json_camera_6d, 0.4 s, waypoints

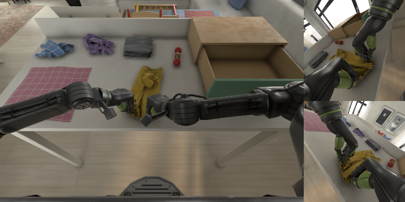R -4 55 573, -19 56 81, -39 -80 46, 0, tips 13 44 124, 22 53 126, 4 57 125, -13 47 122, -28 49 109. L -87 41 583, 17 60 78, -66 66 -36, 0, tips 14 -40 125, 21 -50 126, 6 -52 125, -12 -47 122, -27 -49 109. Base. Head 0 54. Camera 1374, 0 -59 -81
{"right": {"position": [-0.004, 0.055, 0.573], "rotation": [-0.900, 0.232, -0.370, -0.394, -0.797, 0.458], "gripper": 0.000, "thumb": [0.013, 0.044, 0.124], "index": [0.022, 0.053, 0.126], "middle": [0.004, 0.057, 0.125], "ring": [-0.013, 0.047, 0.122], "little": [-0.028, 0.049, 0.109]}, "left": {"position": [-0.087, 0.041, 0.583], "rotation": [0.732, 0.449, -0.512, -0.659, 0.658, -0.365], "gripper": 0.000, "thumb": [0.014, -0.040, 0.125], "index": [0.021, -0.050, 0.126], "middle": [0.006, -0.052, 0.125], "ring": [-0.012, -0.047, 0.122], "little": [-0.027, -0.049, 0.109]}, "base": [0.000, 0.000, 0.000], "head": [0.000, 0.941]}

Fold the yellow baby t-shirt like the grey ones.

{"right": {"position": [0.000, 0.038, 0.556], "rotation": [-0.900, 0.232, -0.369, -0.394, -0.797, 0.458], "gripper": 0.000, "thumb": [0.022, 0.088, 0.097], "index": [0.019, 0.025, 0.112], "middle": [0.005, 0.043, 0.119], "ring": [-0.012, 0.048, 0.122], "little": [-0.028, 0.049, 0.109]}, "left": {"position": [-0.086, 0.023, 0.567], "rotation": [0.732, 0.449, -0.513, -0.659, 0.658, -0.365], "gripper": 0.000, "thumb": [0.022, -0.086, 0.096], "index": [0.018, -0.024, 0.111], "middle": [0.005, -0.039, 0.118], "ring": [-0.012, -0.047, 0.122], "little": [-0.027, -0.050, 0.109]}, "base": [0.000, 0.000, 0.000], "head": [0.000, 0.941]}
